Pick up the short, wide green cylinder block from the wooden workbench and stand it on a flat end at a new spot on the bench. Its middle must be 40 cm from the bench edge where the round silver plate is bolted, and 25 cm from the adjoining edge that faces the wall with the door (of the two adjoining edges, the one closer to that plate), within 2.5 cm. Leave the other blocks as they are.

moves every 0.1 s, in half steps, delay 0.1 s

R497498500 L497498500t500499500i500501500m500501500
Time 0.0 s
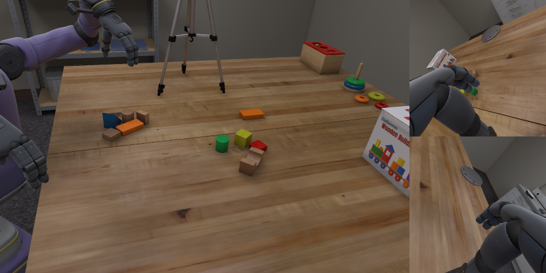C533 R422595360501600500588499453083t517489604i526592607m507592607e355559309 L442579469499600500411500547083t517511604i526408607m507408607e397582532

L507502499t500489501i500512500m500512500
L521512499500500497500t500493502i500505501m500503501
L540522498499500496500t500493501i500504500m500504500
L558532497499500496500t500496500i500504500m500504500
L574538496499500496500i500503499m500503499
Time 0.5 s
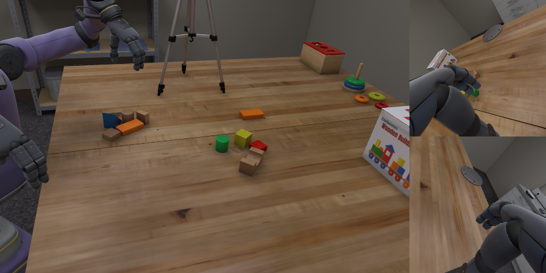C533 R422595360500600500588499453083t517489604i526592607m507592607e355559309 L449582468501600499411501547073t517503606i526414607m507414607e398583532

L582544496497500494500i500504500m500504500
R496496499 L588548496497500491500t500495501i500503500m500501500
L589548495t500484500i500511500m500506500
L589548495499502493500t500494500i500503500m500501500
L589548495497502491500t500490500i500508500m500504500
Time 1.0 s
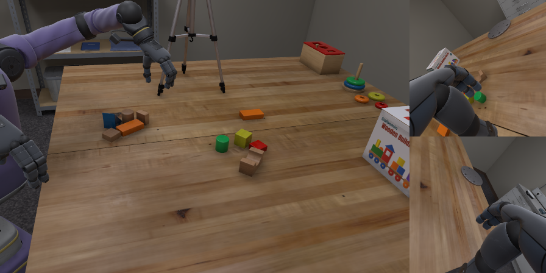C533 R422595360501600500588499453083t517489604i526592607m507592607e355558309 L476597467505600497412506547052t517490606i526423607m507423607e400571529

L589548495496500493500t500510500i500497500m500497500
L591548496496500493500
L589550495496500493500t500510499
L588552493497500491500t500504499
L585556493497500491500
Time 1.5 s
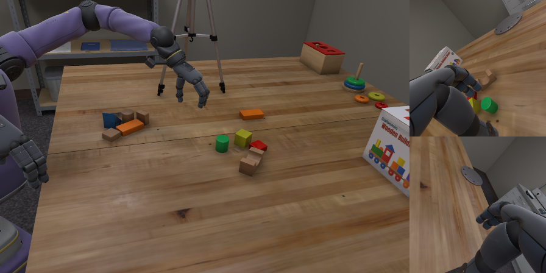C533 R422595360501600500588499453083t517489604i526592607m507592607e355558309 L499610466510599494412512546063t517499606i526420607m507420607e409563519

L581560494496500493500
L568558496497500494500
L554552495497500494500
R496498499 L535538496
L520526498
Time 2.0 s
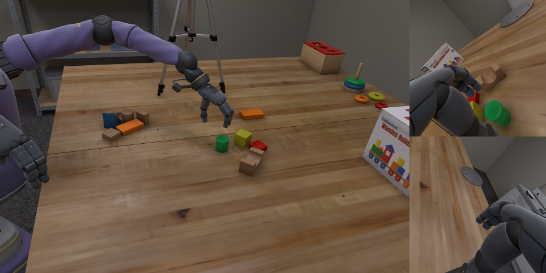C533 R422595360501600500588499453083t517489604i526592607m507592607e355558309 L518625464515599492413517547064t517499606i526420607m507420607e423570504

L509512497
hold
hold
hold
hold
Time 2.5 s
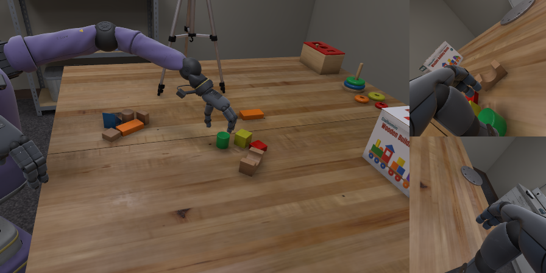C533 R422595360501600500588499453083t517489604i526592607m507592607e355558309 L521628464515598492413517546064t517499606i526420607m507420607e425574501

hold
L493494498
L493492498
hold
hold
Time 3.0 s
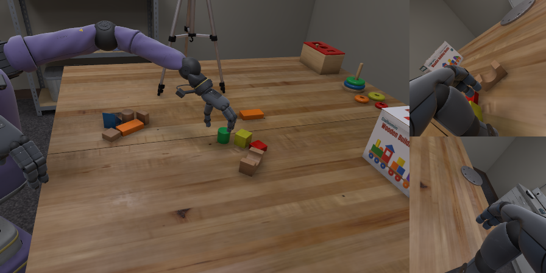C533 R422595360500600500588499453083t517489604i526592607m507592607e355559309 L520627464515598492413518546064t517499606i526420607m507420607e425574501

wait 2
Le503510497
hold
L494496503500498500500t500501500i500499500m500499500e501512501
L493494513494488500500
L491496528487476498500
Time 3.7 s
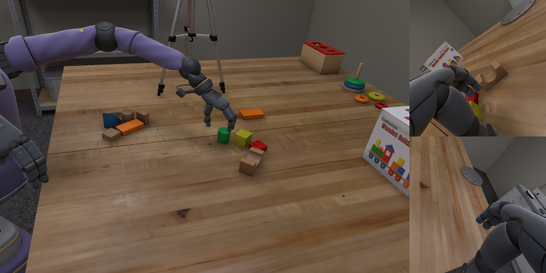C533 R422595360500600500588500453083t517489604i526592607m507592607e355558309 L520627464515598492413518546064t517500606i526420607m507420607e425575502

L489494532482470498500
L490496530482468498500
L490496527482470498500
L491496525482470498500
L492498524482468498500
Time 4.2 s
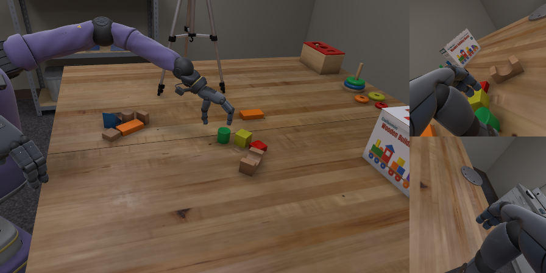C533 R422595360500600500588500453083t517489604i526592607m507592607e355558309 L519627472520596482405523519066t517500606i526419607m507419607e420572509

L494498520483468500500
L493500515483470500500
L493502515483470500500e500480489
L493502513483470500500e499496499
L494502511483470500500
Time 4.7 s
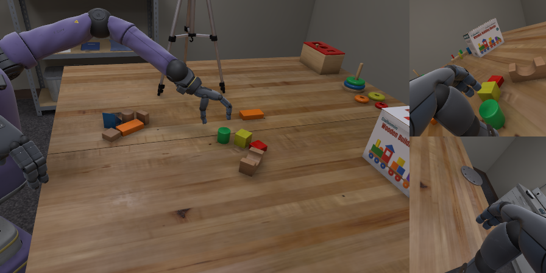C533 R422595360500600500588500453083t517489604i526592607m507592607e355559309 L519628478527593474404524487066t517500606i526419607m507419607e418566509

L497500511482468498500
L497502511482468498500
L497502506482468498500
L499504504482468498500
L499504501482468498500
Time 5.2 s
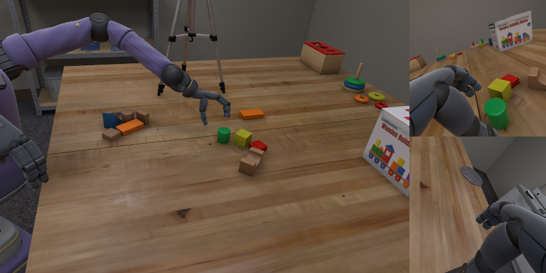C533 R422595360501600500588499453083t517489604i526592607m507592607e355559309 L519630481536587468412520456066t517500606i526419607m507419607e417571513

L500506500483468500500
L499502499489478500500
hold
L497496500499498499500
L497496500
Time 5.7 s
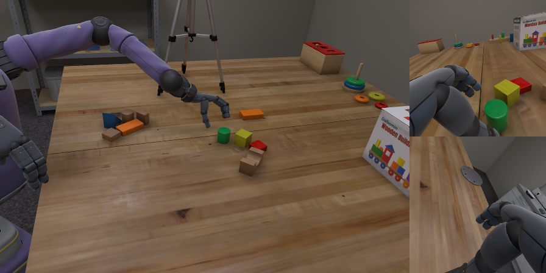C533 R422595360500600500588500453083t517489604i526592607m507592607e355559309 L519631481544583466425514436066t517500606i526419607m507419607e418573512

hold
Lt500497500i500502500m500502500
L500504497t500496501m500501500
L507516496t500499500i500501500
L514528492501502501500t500496500i500504500m500504500
L519536488
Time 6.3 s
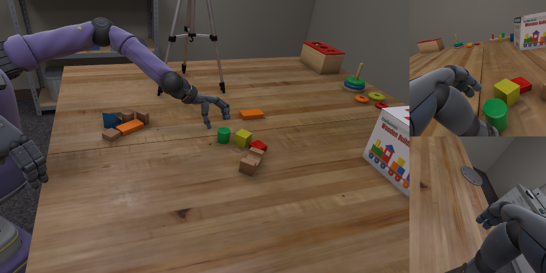C533 R422595360501600500588499453083t517489604i526592607m507592607e355559309 L521633480545583466425514436062t517498606i526420607m507420607e419574510

L514536486t500496500i500504500m500504500e528508457
L512530486t500494500i500507500m500507500e528508457
L507518490t500489500i500512500m500512500e519508468
L503512494t500489500i500512500m500512500e512506478
L500502497t500490500i500510500m500510500
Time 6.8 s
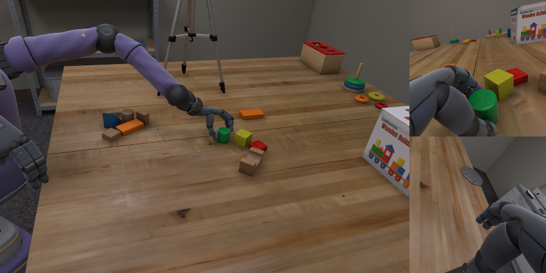C533 R422595360500600500588500453083t517489604i526592607m507592607e355559309 L525643477544583466424514436046t517491606i526429607m507429607e425576502

Lt500503499i500499499m500506499
Lt500500499i500502499m500502499
Lt500492499i500507498m500504499
Lt501482498i500511497m500507498
L499486499t501479497i500513496m500508498
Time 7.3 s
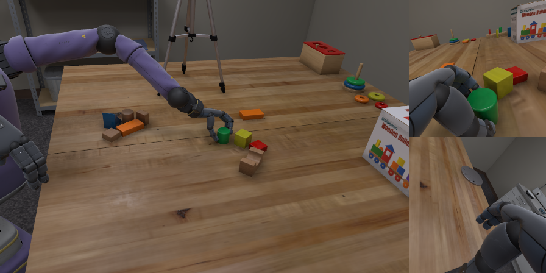C533 R422595360500600500588500453083t517489604i526592607m507592607e355559309 L526643477544583466424514436041t517491605i526434607m507434607e426576500

L499472499
L496452493t503479497i500513497m500508499
L490438487t505480497
L479432467500508500500
L467436443500520500500
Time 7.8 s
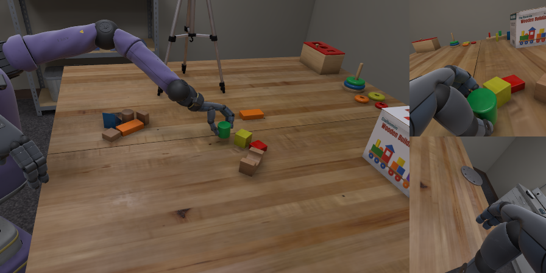C533 R422595360500600500588499453083t517489604i526592607m507592607e355558309 L525635476544583466424514436038t514489605i526436607m507436607e424572502

L456456423500528500500
L452480413499530501500
L449494407499532501500
L449498404499534499500
L449500407499534499500t506479497m500508498
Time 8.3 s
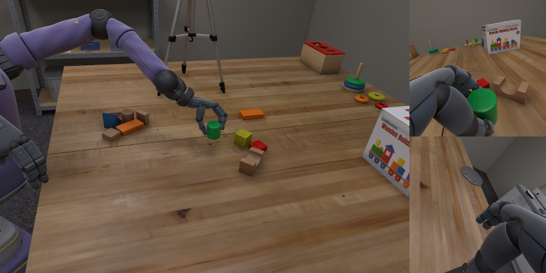C533 R422595360500600500588500453083t517489604i526592607m507592607e355558309 L514626455534583457411514456038t515489605i526436607m507436607e421566504

L449500407500534500500
L449500404499534501500
L449500407499532501500
L449500407500532500500
L449500407500534500500
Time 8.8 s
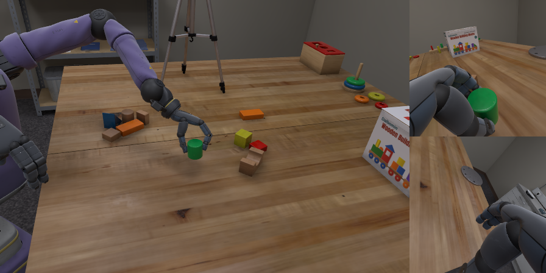C533 R422595360500600500588500453083t517489604i526592607m507592607e355558309 L501627430519583448402514485038t516489606i526436607m507436607e423565500

L451500406500534500500
L451498406499532501500
L449500407497532500500
L449500407499534499500
L449506407500534500500
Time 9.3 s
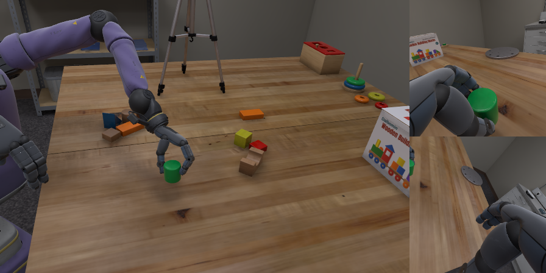C533 R422595360500600500588499453083t517489604i526592607m507592607e355558309 L488628405503583444402514516038t516489606i526436607m507436607e427564490

L452512407500532500500
L458526419500524500500
L463542436499516501500
L473548454
L482544473499502499500e513550479
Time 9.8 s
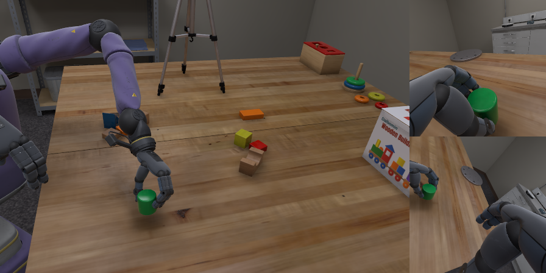C533 R422595360501600500588499453083t517489604i526592607m507592607e355558309 L476635382488583446409513540038t516489606i526436607m507436607e432568475

L490532487
L493518493
L497506497
L497500500
hold
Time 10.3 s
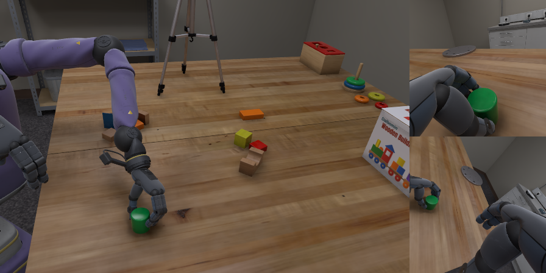C533 R422595360501600500588499453083t517489604i526592607m507592607e355558309 L474643378488583445410514540038t516489606i526436607m507436607e434576473

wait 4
L499498501
hold
hold
hold
L497498500
L497502500
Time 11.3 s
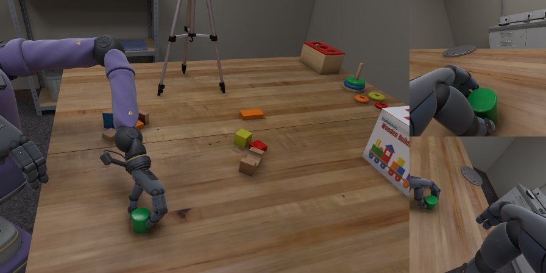C533 R422595360501600500588500453083t517489604i526592607m507592607e355558309 L474643378488583445410514541038t516489606i526436607m507436607e434577473

L497504500
L497496500
hold
hold
hold
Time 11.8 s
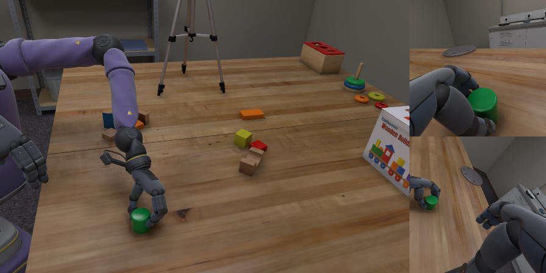C533 R422595360500600500588500453083t517489604i526592607m507592607e355559309 L474643378488583445410514541038t517489606i526436607m507436607e434576472

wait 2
Lt503483497i500510497m500506498
Lt501494499i500504499m500502499
Lt500501500i500499500m500499500
Lt500503500i500497500m500497500
Lt500504500i500495500m500495500
Li500493500m500494500
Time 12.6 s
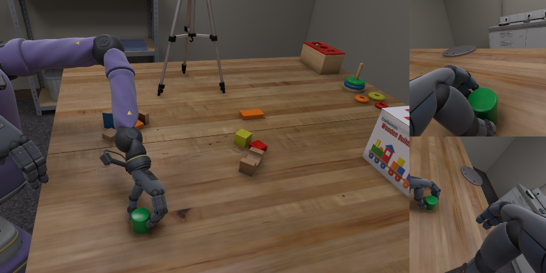C533 R422595360501600500588499453083t517489604i526592607m507592607e355558309 L474643378488583445410514541042t517492606i526434607m507434607e434576472

Lt500501500i500495500m500496500
Lt500498500i500498500
L497496500t500502500i500495500m500495500
L499484504t500505500i500493500m500493500
L498468510t500503500i500495500m500495500
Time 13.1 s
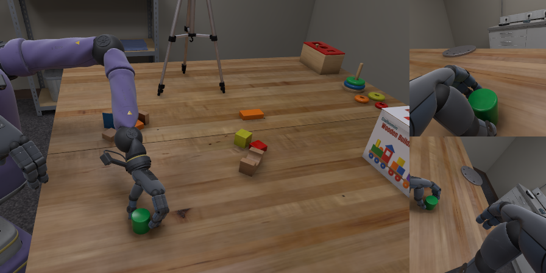C533 R422595360501600500588499453083t517489604i526592607m507592607e355558309 L474643378488583445410514540052t517494606i526426607m507426607e434576472

L500448517t500509500i500491500m500491500
L502430523t500504500i500496500m500496500
L501420530t500508500i500492500m500492500
L499420537
L496434540
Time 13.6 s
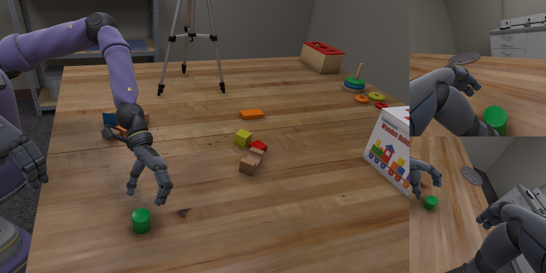C533 R422595360500600500588500453083t517489604i526592607m507592607e355558309 L475627384489583445410515540071t517503606i526417607m507417607e430562476

L495450538
L494468531
L495480521
L497490511
hold
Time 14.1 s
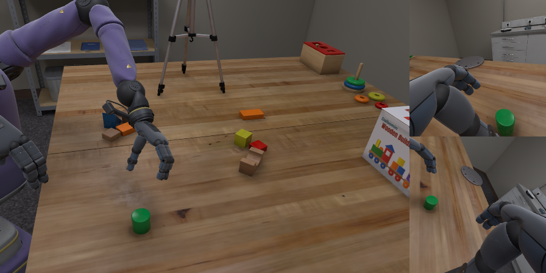C533 R422595360500600500588500453083t517489604i526592607m507592607e355559309 L475617392489583445410515540076t517506606i526414607m507414607e424550481

hold
hold
hold
hold
hold
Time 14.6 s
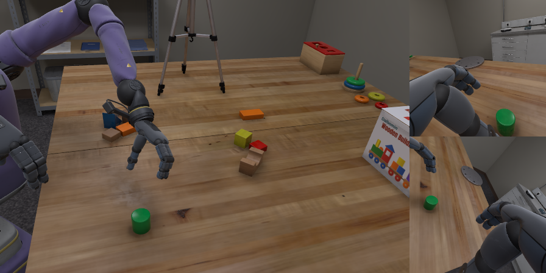C533 R422595360500600500588500453083t517489604i526592607m507592607e355559309 L475617393489583445410514540076t517506606i526414607m507414607e423549481

hold
hold
hold
hold
hold
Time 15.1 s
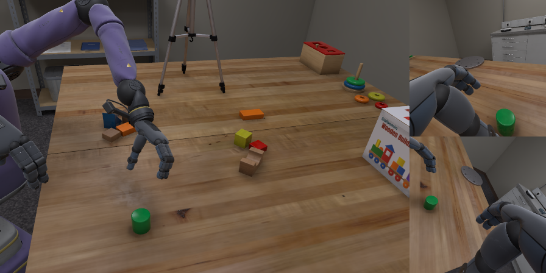C533 R422595360500600500588499453083t517489604i526592607m507592607e355558309 L475617393489583445410514540076t517506606i526414607m507414607e423549481

done
